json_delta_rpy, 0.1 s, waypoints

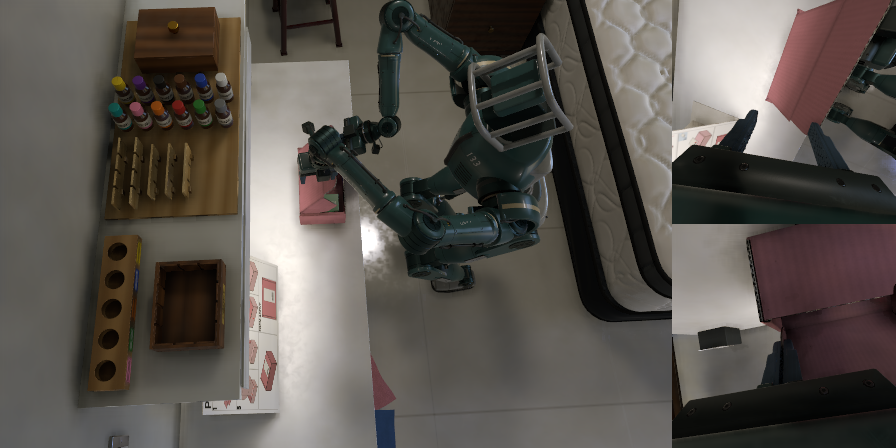R 510 -106 108, 90 3 -43, -4 100 -2, 2. L 538 84 268, 10 -6 -99, -98 -17 -9, 71. Base. Camera 524 692 1514, -2 -35 -93, -100 4 1

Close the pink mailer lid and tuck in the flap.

{"right": {"position": {"x": 0.4, "y": 0.5, "z": -0.6}, "rotation": {"roll": -0.1, "pitch": 0.3, "yaw": -0.2}, "grip": 0.00}, "left": {"position": {"x": 8.8, "y": -67.5, "z": -14.8}, "rotation": {"roll": 2.9, "pitch": 2.7, "yaw": -7.9}, "grip": 0.66}, "base": {"forward": 0.1, "left": -0.3, "turn_left": 0.0}}
